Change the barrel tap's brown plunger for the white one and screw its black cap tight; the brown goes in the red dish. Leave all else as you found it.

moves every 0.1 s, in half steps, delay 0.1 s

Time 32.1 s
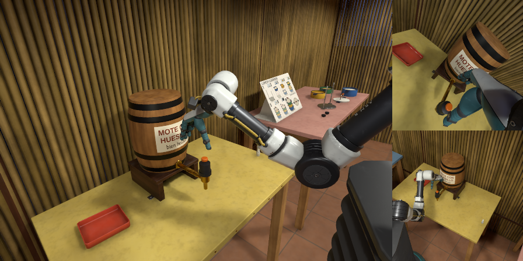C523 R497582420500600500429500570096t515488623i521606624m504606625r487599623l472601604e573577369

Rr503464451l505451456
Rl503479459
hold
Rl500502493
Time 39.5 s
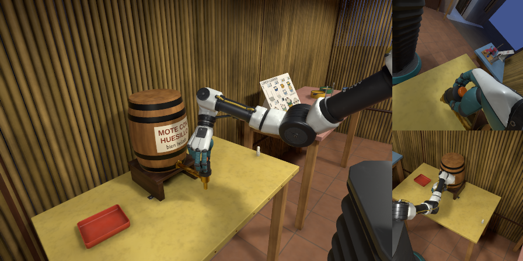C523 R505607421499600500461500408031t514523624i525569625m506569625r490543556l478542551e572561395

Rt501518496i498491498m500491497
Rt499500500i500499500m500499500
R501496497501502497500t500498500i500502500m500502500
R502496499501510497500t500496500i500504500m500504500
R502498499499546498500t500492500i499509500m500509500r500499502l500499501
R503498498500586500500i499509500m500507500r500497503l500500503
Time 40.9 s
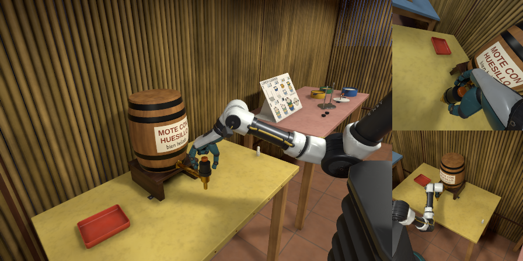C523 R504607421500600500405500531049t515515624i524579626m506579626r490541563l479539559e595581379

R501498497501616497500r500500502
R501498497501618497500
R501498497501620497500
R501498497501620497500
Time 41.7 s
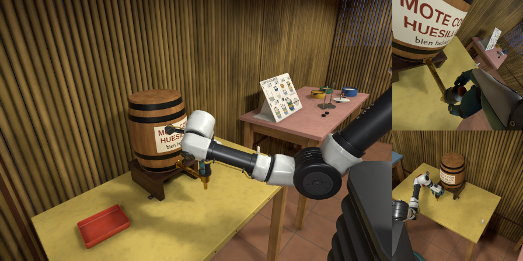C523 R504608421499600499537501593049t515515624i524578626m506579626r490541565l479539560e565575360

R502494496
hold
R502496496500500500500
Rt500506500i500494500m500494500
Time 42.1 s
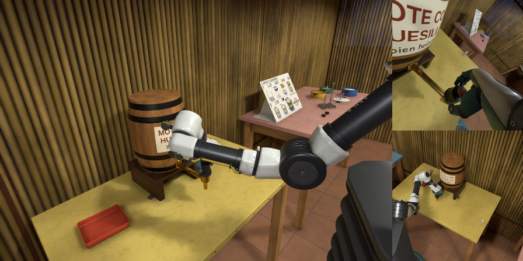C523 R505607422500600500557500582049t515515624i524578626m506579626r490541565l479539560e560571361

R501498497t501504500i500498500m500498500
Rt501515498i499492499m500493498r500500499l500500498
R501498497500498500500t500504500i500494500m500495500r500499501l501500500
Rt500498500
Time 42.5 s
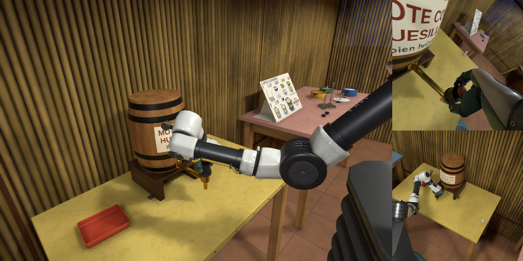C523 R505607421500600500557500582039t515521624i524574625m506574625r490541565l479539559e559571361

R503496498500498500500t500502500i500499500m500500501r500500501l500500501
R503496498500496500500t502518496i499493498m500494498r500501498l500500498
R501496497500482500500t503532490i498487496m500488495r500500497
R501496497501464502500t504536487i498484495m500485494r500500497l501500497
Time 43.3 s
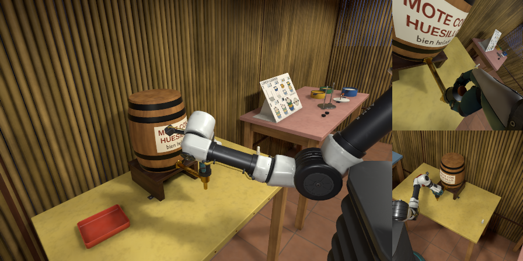C523 R505608421500600500516500599031t515524624i524571625m506570625r490540561l479540555e569578359

R502494499501388502500t502524493l500500498
R501494497500386500500i498487497r500501497l500501498
R499494498500386500500t501525493l500501498
R501494497501386502500
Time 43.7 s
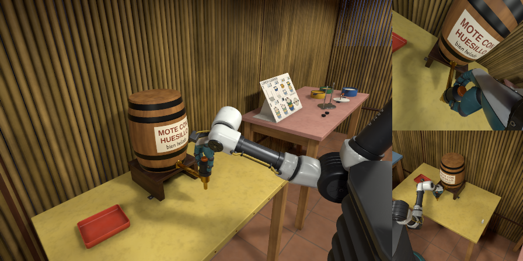C523 R505607422500600500441500581032t516524624i524571625m506570625r491540558l479540553e586583365

R501494497499386503500t501524493r499501499l500501499
R501494497498386501500
R500494496497386499500t500522494r499501499
R500494496497386499500
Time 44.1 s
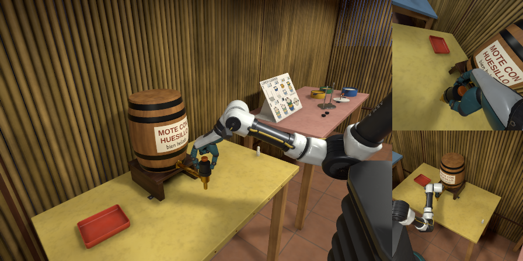C523 R505607422500600501401500514032t516524624i523571625m505570625r490542557l478541551e597579383

R501494497497386499500
R502494496498386501500
R502492496500386500500t502522494i499488497m501491497r500501500
R502492496500394500500
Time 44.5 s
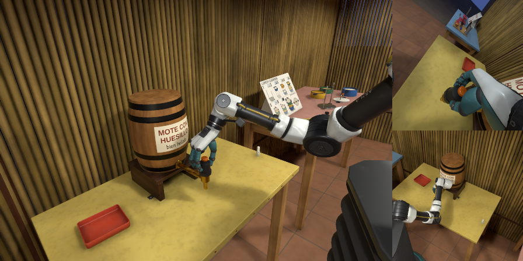C523 R505607422500600500421500439032t514523624i523571625m505570625r490542556l478542551e587569395

R501492494498430501500
R504492495498470501500
R504492495500494500500
hold
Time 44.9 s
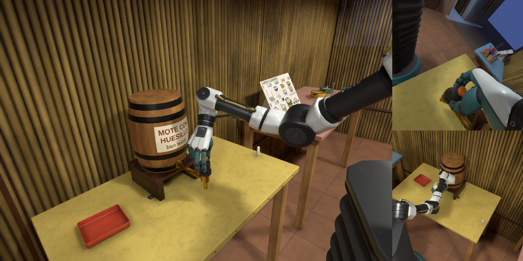C523 R504607422500600499461499408032t514523624i524570625m506570625r490543556l478542551e572562396

hold
R502496496t502511498i499495499m500496499
R502498496502510499500t501500500i500501500m500499500
R502498496502546499500t500498500i500502500m500502500
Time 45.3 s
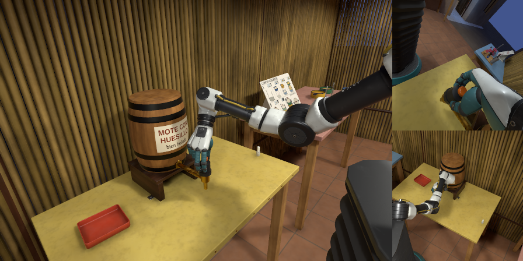C523 R504607422500600499461499408033t513523624i524570625m506570625r490543556l478542551e572561395

R503498498502588499500t500497500i500504500m500504500
R503498498501612502500t501493500i500508500m500508500r500499502l500499501
R502498499501616502500t502494500i500506500m500508500r500499504l500499504
R499496498499616503500t502497500i500503500m500504500r500499503l500499503
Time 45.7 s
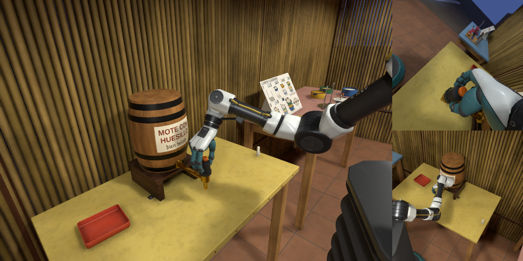C523 R505607421501600500423501437042t513518625i524575625m506575625r490542557l478541551e586569395

R498496497499616503500r500499506l501499505
R498496497502616503500m500499500
R498496497502616503500m500499500r500499505l501499504
R498494497503616501500r500500502l500500502
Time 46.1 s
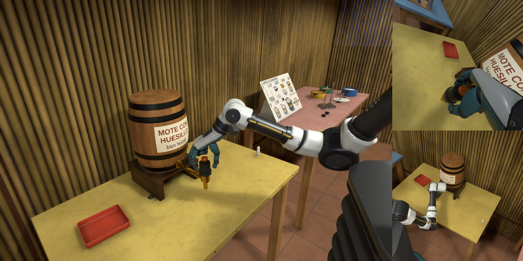C523 R505608422501600499401501511049t515515624i524578625m506579626r490541563l479540557e596578384

R501494497503618501500r500500502
R499494498503618501500l500500501
R499496498503618501500
R499494498503622501500
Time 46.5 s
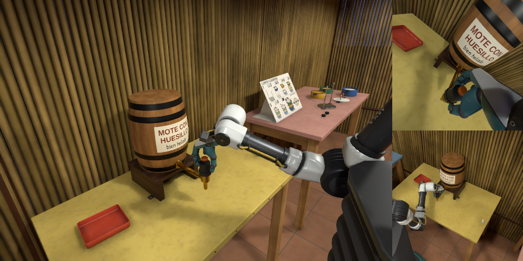C523 R505608421500600499438501579048t515515625i524578625m506579626r490540566l478539559e586583366

R499494498503622501500
R500494500504622500500
R500494500503622498500
R502492499504596500500
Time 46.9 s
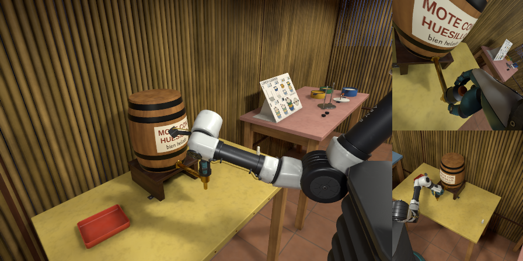C523 R505608421500600499517501598048t515515625i524578625m506579626r490540566l478539560e569577359

R502490499503552501500
hold
hold
R502496499
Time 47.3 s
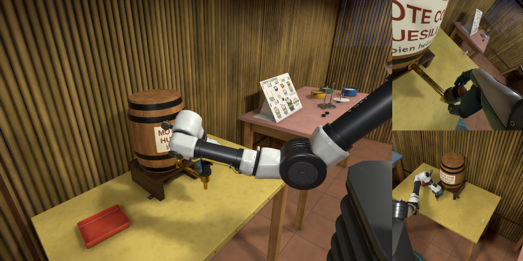C523 R505607421500600500557500582048t515515625i524578625m506579626r490540566l478539560e560571361

hold
hold
R499498498
R499498498
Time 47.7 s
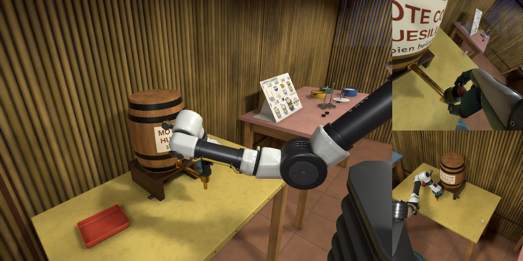C523 R505607421500600500557500582048t515515625i524578625m506579626r490540566l478539560e560571362

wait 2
R502496499
hold
Rt500506500i500494500m500494500
R501496497t500504500i500498500m500498500
Rt501516497i499493499m500493498r500500498l501500498
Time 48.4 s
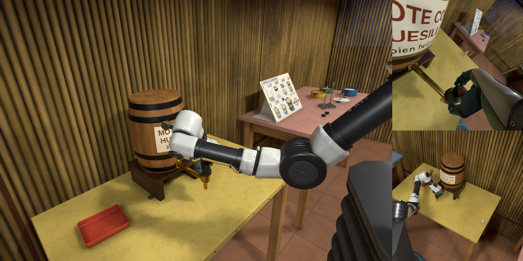C523 R504607422500600500557500582046t515516625i524577625m506577626r490540566l478539560e559571362

R501496497502498499500t500504500i500495500m500495500r500499500l501500500
Rt500498500
R503496498500498500500t500504500i500499500m500499500r500500501l500500501
R503496498500496500500t501520495i499494498m500493497r500501498l500500498
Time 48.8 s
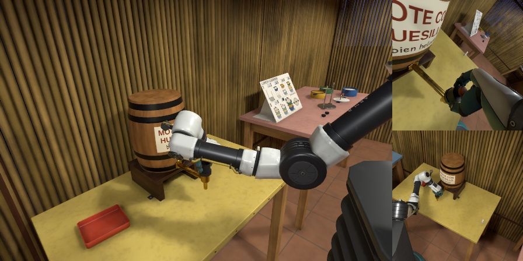C523 R504607422500600500556500583036t515521624i523571625m506572626r490540566l479539559e559571362

R501496497500484500500t503533489i499488496m499487495r500500497
R502496499500464500500t503536487i499485496m499485495r500500497l501500497
R502496499501432502500t503536487i498483496m499483494r500500497l501500497
R503496501501404502500r500500497
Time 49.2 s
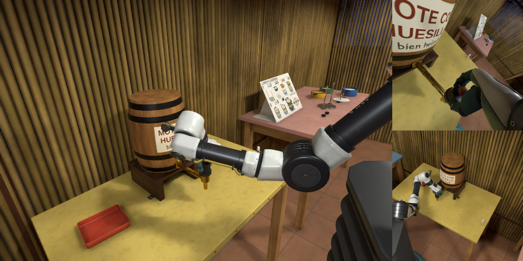C523 R504608421500600500546500589031t516524624i524570625m506571625r490540563l479539557e562573361

R504496500500388500500t503534487i498484496m500484494r500500497l500500498
R503496501502386499500t502531489i499486496m500486495r500500497l500500498
R502496499503384501500t500528491i499488497m500489496l500500498
R502494499501386502500t499525492i499490497m500490497r500501497l500501498
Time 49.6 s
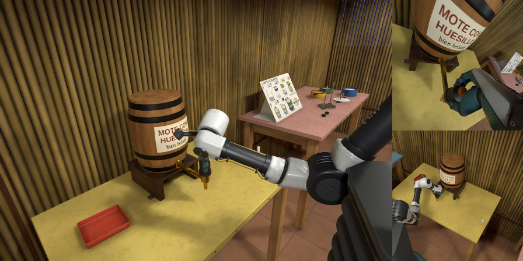C523 R504607422501600499477501597031t518523624i523569625m506570625r490540560l479539554e577581360

R502494499501384502500t498523493m501491497
R500494500500384500500t498521494i499491498m501492497l500501499
R500494500500384500500t497520494r500501499l500501499
R500494500498384501500t497521494
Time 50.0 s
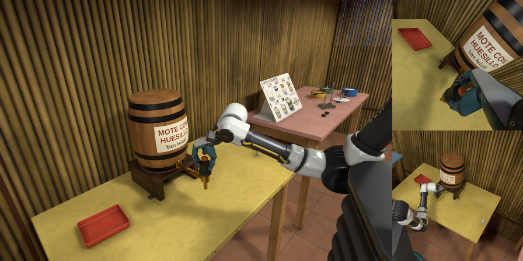C523 R504607421501600500414500552032t517523624i524570625m507571625r490541557l479540552e592582373

R500494500498386501500t498522494i499490498m499490497r499501499l500501499
R500494500498386501500t499525492i499488497m499488496r499501499
R500494500498384501500t499526492r499502499
R500492500498384501500
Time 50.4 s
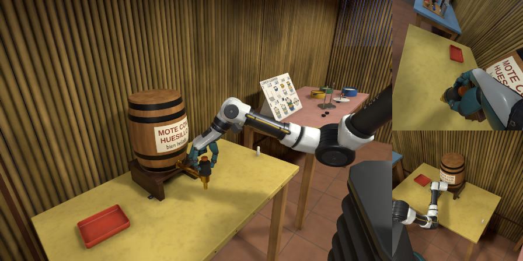C523 R505607421501600501403501475032t516524624i524570625m506571625r490542556l478542551e594574391

R500492500498386501500t499526492i498487497m500487496
R499492498498392501500
R499492498498430501500
R499492498500470500500
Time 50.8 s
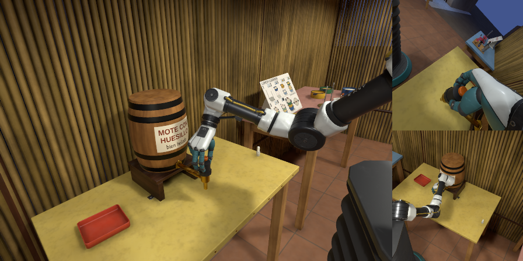C523 R505607422500600500449500414032t516524624i524570625m507571625r489543556l478542551e576564396

hold
Rt499524493i498488497m499488496
hold
R499494498t499512497i499494499m500494498
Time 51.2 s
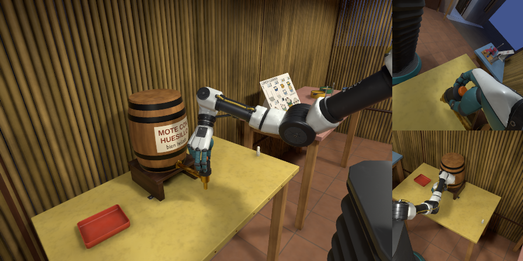C523 R505607422500600500461500408032t516524624i524570625m506571625r489543556l478542551e572561395

R499496498t501500500i501500500m501500500
R499498498500526500500t500498500i500502500m501502500
R499498498500568500500t500496500i500504500m500504500
R503498498500600500500t499493500i499507500m500508500r500499502l500499501
R504496495500610500500t499493500i500507500m499505500r501497503l501497503
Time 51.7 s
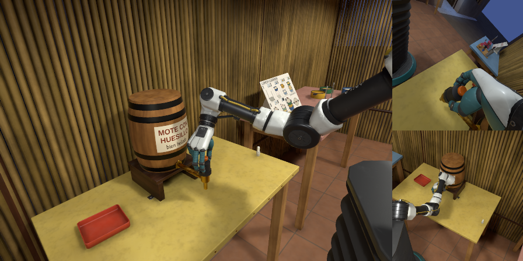C523 R504607422500600501443501418038t516521624i524574625m507574625r489543556l478542551e578565396

R503496493498614501500t499496500i500503500r500499505l500499504
R501496494499614503500r500499503l501499503
R500498496501614502500r500501505l500501504
R498498497501614502500l501499504
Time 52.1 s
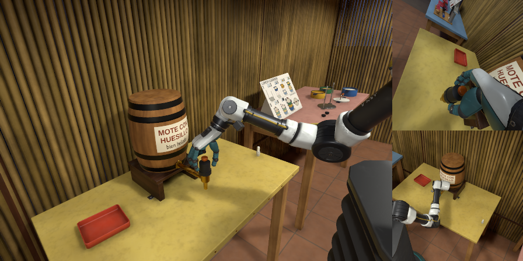C523 R505607422500600500402500482049t515515624i524579625m506579625r490541560l478540555e595575390

R498498497500614500500l501499504
R501498497502614499500r500500502
R501498497502614499500l500500501
R501500497501616497500r500499501
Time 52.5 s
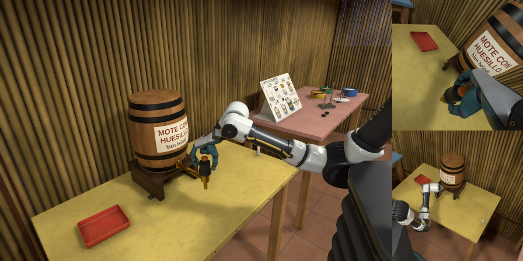C523 R505607422499600499418500558049t515515624i524579625m506579625r490542564l479539559e592583372

R498500497501618497500
R498498497501620497500r500499501
R498498497501622497500
R501496497501622497500
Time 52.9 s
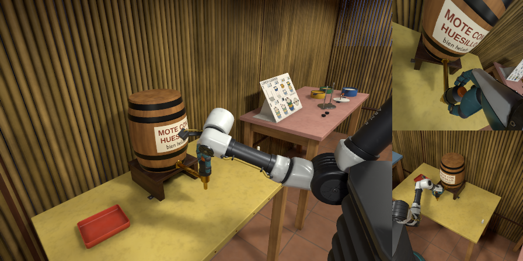C523 R505607422499600499486501599049t515515624i524579625m506579625r490541566l479539559e576581360

R501496497501614497500
R502494496501574497500
R502494496501532497500
hold
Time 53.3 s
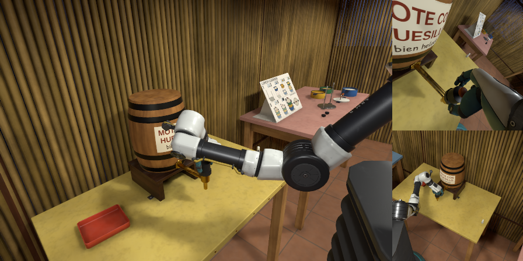C523 R504607422499600500555500583049t515515624i524579625m506579625r490540566l479539559e560571362

hold
hold
hold
R498496497500498500500t500506500i500494500m500494500
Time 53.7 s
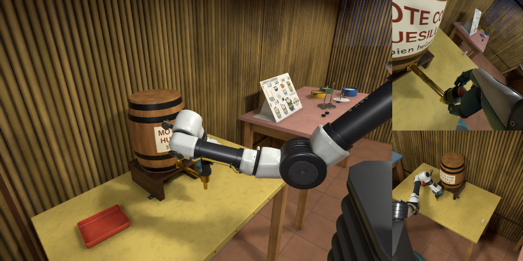C523 R505607422500600500558500582049t515515624i524579625m506579625r490540566l479539559e559571362

Rt500503500i500498500m500499500
R501496497500498500500t501515498i499493499m500493499r500500498l500500499
Rt500504500i500495500m500495500r499500500l501500500
R502498496500498500500t500498500r500500501
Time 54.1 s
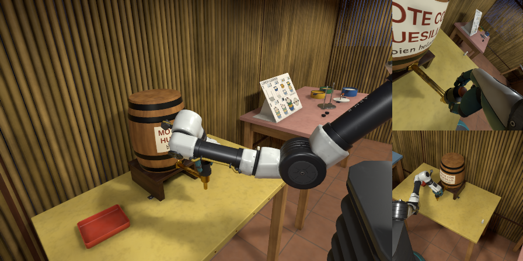C523 R504607422500600500557500582039t515521624i524574625m506575625r490540566l478539559e559571362

R503496498500496500500t500501500i501500500m501500500r500500501l500500501
R503498498500482500500t501517496i499494498m500494498r500500498l500500499
R501496497500464500500t502530491i498487496m500488495r500500497l500500497
R501496497500432500500t503535487i498484495m499484494r500500497
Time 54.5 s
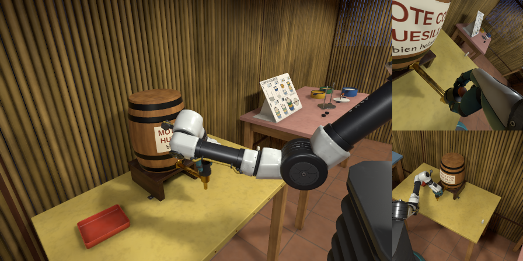C523 R504607422500600500553500585034t516522624i524571625m506571625r490540566l479539559e561572361

R502496499500404500500r500500497l501501497
R503494498501390502500t503534487i498483495m500483494r500500497
R503494501501388502500r500500497l501501498
R502494499501388502500t501533488i498483496r500500497l500500498
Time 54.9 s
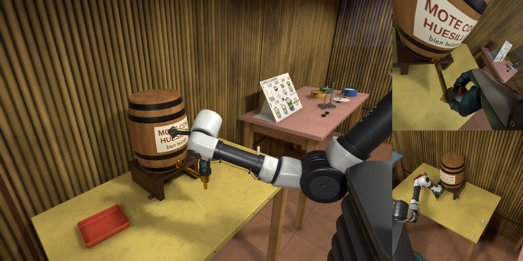C523 R504607421500600499496501600031t517524624i524570625m506570624r490540562l479540556e573580359

R500494500501386502500t501531489i498485496m500485495l500500498
R500494500501386502500t500529491i498486497m500487496r500501497l500500498
R500494500501386502500t500526492i498488497m499488496l500501498
R500494500500384500500t499524493i498489497m499489496
